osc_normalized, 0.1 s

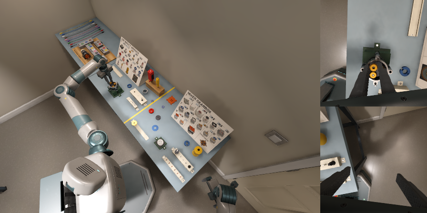R 602 -239 163, 0 0 -100, 0 -100 0, 128. L 198 825 133, 0 0 -100, 83 55 0, 24. Base. Camera 342 -123 1173, 16 46 -87, 94 -34 -1

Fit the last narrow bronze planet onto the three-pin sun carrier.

[0.000, 0.000, 0.000, 0.000, 0.000, 0.000, -1.00, -0.005, -0.001, -0.013, 0.000, 0.000, 0.000, 0.72, 0.000, 0.000, 0.000]
